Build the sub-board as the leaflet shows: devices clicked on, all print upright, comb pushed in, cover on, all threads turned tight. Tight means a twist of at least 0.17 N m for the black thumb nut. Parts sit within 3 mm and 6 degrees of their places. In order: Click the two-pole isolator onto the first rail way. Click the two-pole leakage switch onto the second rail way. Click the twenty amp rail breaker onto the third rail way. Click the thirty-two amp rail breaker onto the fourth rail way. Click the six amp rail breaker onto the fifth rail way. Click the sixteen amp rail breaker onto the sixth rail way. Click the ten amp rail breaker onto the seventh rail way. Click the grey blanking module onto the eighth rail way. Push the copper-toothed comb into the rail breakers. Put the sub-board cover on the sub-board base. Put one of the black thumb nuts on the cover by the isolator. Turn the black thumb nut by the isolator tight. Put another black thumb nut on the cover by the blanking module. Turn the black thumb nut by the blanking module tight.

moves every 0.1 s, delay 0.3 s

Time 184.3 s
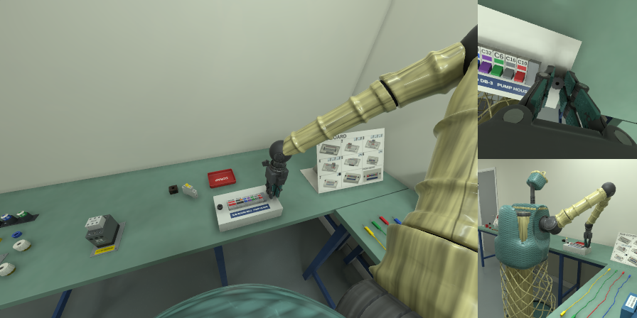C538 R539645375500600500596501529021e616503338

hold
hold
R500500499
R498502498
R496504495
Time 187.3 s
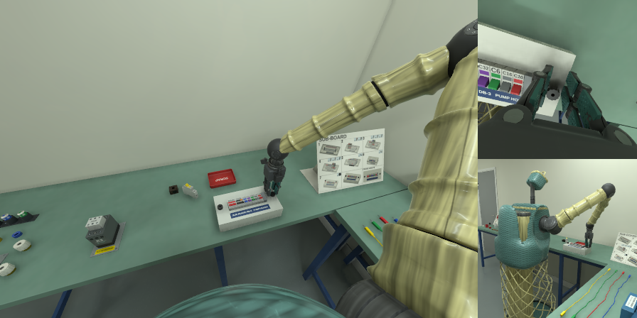C538 R537646381500600499596500528028e613505341

R505499473e509496490
R506499484
R506499496
R502499511
R496500521
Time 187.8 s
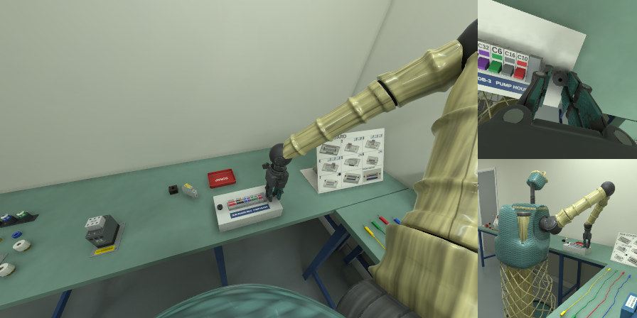C538 R539647371500600501596500528028e614501337

R494500527e494507511
R493500526e494508511
R492500516
R493500502
R497500488
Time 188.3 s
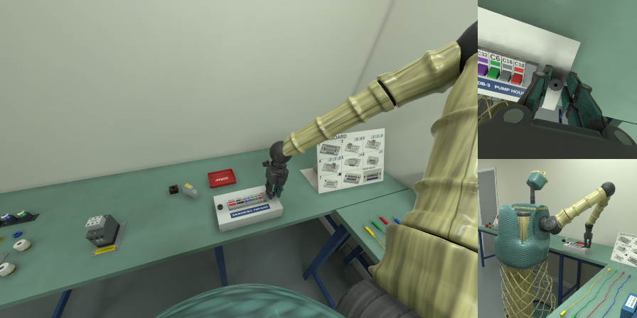C538 R539646377500600499596500529028e615503339

R503499478
R505499472e508494490
R505498473e510496490
R506498484
R506499496
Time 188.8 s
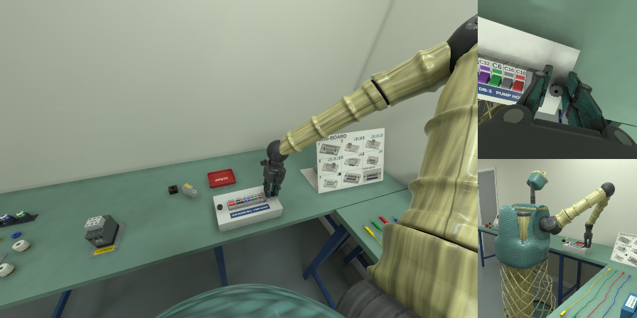C538 R537646376500600500596500529028e612502339

R502499510
R496500521
R494500527e495507510
R494500526e495508510
R497500517
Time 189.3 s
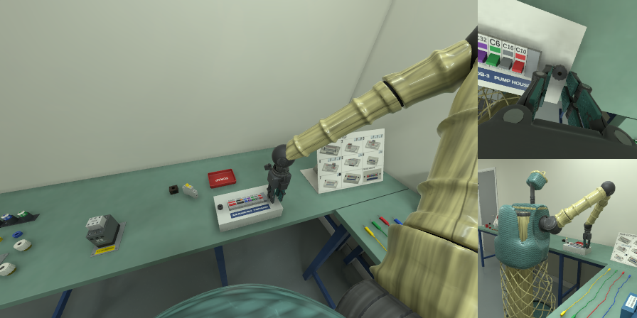C537 R541646372500600500596500528028e616502337

R500500507
R501500502
hold
hold
R497500500
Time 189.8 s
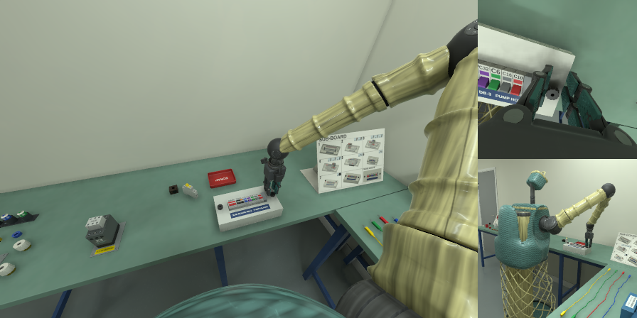C538 R538646381500600499596501528028e614505341

R494500497
R497500487
R502499478e504494492
R505499472e508495490
R505499473e508495490
R506499484
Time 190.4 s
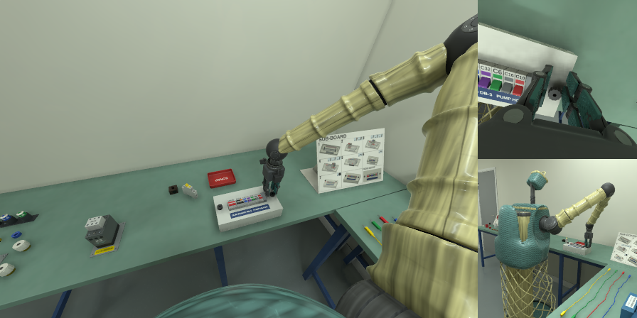C538 R537646379500600500596500528028e612503340

R506500496
R502500511
R496500522
R494500527e495507511
R493500526e495508511
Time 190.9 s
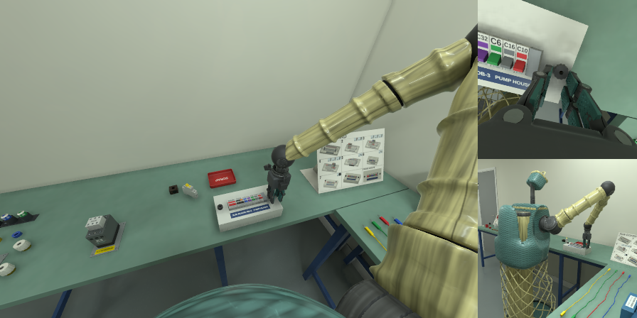C538 R540646370500600500596500528028e616501336

R492500515
R493500502
R497499488
R502499478
R505499472e507494489
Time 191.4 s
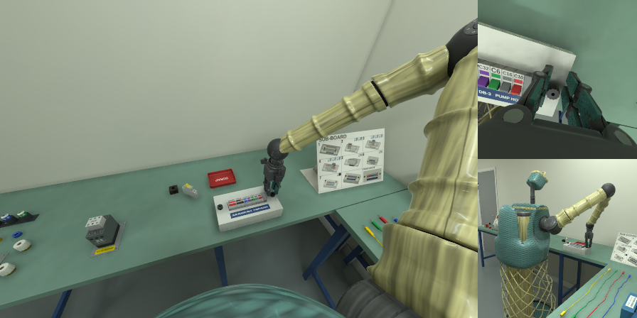C538 R537646380500600499596500528028e613504341

R505499473e509496489
R506499484e508498492
R506499496e509501495
R502499511e504505502
R496500522e497507508
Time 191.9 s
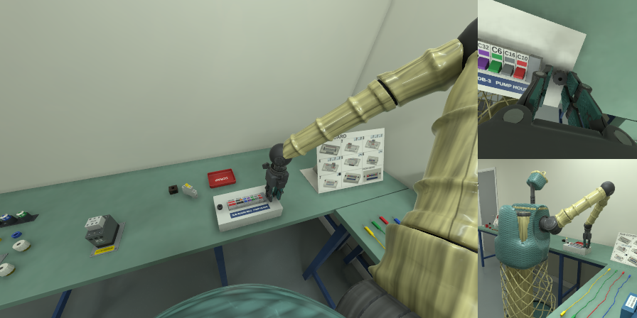C538 R539646371500600501596499528028e614501337

R494500527e493507511
R493500525e492506511
R493500515
R493500502
R497500488
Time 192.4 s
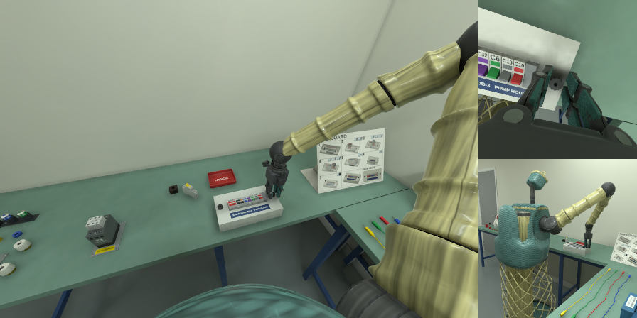C538 R539646377500600499596500529028e615503339

R502499478e503494492
R504499473e507494489
R505499473e508495489
R506499484e509498492
R506499495
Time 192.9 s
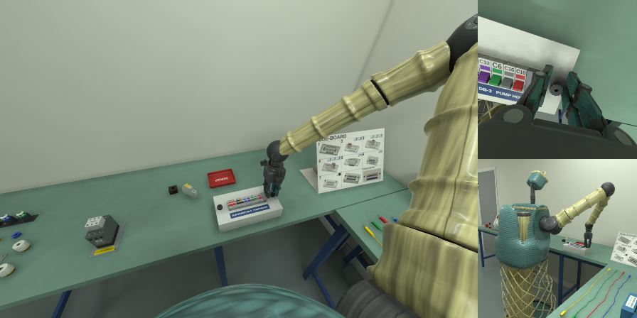C538 R537647376501600500596499529029e612502339

R502499510
R496500522
R494500528e494508511
R493501526e494508511
R492500516
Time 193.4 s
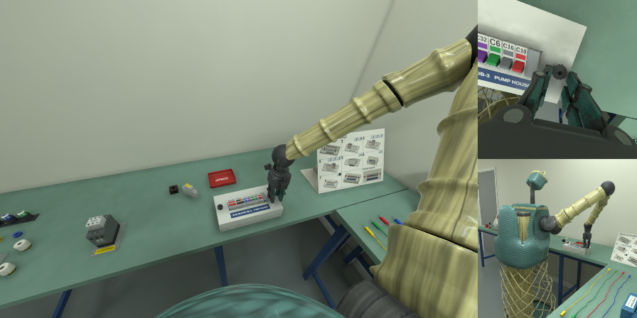C537 R540646372500600500596500528028e616501337

R493500503
R497499490
R502499482
R504499483
R504499489499501500488
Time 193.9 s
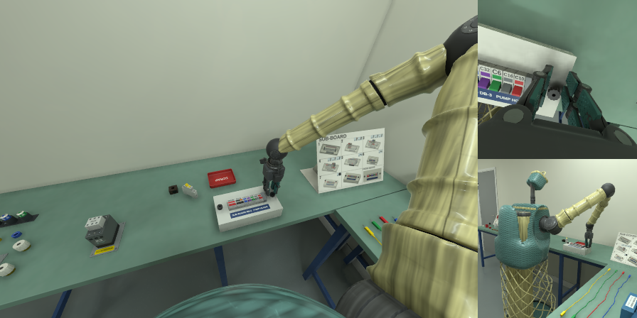C538 R536646380500600500596500528028e612504341

hold
R500500500
R499500500500500500500
hold
R499500500500500500493
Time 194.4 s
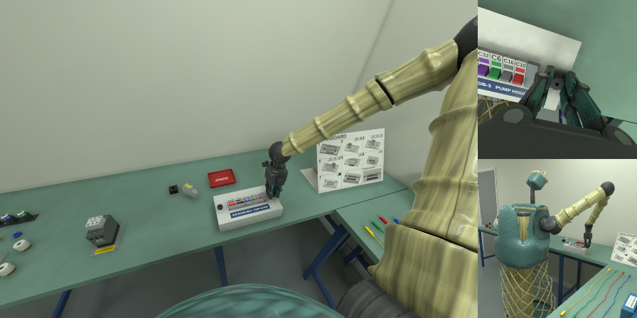C538 R539646375500600500596500528022e613502339

R499500500500500500504
hold
hold
hold
hold
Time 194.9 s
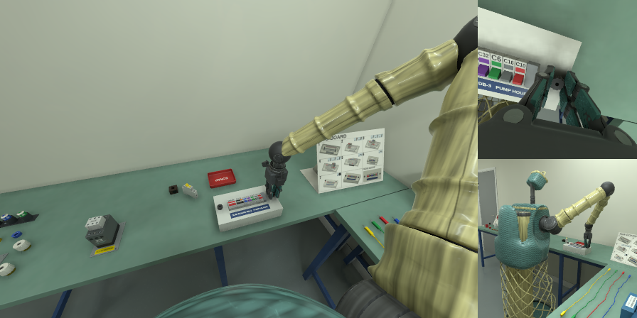C538 R539646375500600500596500528022e613502339

R499500500500505500500e501501500
R499500500500511500500e498498500
R499500500501520500500
R499500500501527500500e488490500
R499500501500524500500
R499500501500516500500
R499500501500509500500
